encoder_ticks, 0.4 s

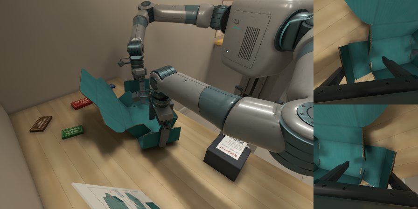R joints 94 42 -115 110 -91 58 -113, 557 -181 926, 0 19 -98, -1 -98 -19, 128. L joints 76 37 -88 109 -100 77 -109, 560 114 941, 0 -19 -98, 0 -98 19, 128. Torso joints 792. Base. Camera 727 563 1405, -28 -77 -57, -94 33 2
3113,2529,736,3302,1008,2703,764,128,2910,2472,1049,3290,916,2926,812,128,792,0,0,2048

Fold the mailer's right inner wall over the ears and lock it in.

3104,2541,738,3303,1005,2689,753,128,2994,2515,1108,3329,1020,2996,815,128,792,0,0,2048
